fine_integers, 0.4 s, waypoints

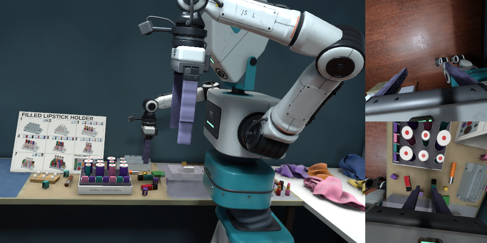R 319 -511 895, 1 0 -100, 8 -100 0, 42. L 306 398 1242, 0 0 -100, 0 -100 0, 128. Base. Camera 410 1096 1390, -15 -97 -18, -99 14 9
31885,-51100,89522,-31367,-1211,-134,4241,30571,39760,124154,31401,31,28,12800,0,0,0

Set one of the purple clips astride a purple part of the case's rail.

26442,-49829,84387,-31371,-1066,-135,4241,30579,39763,124148,31408,29,32,12800,0,-1,1
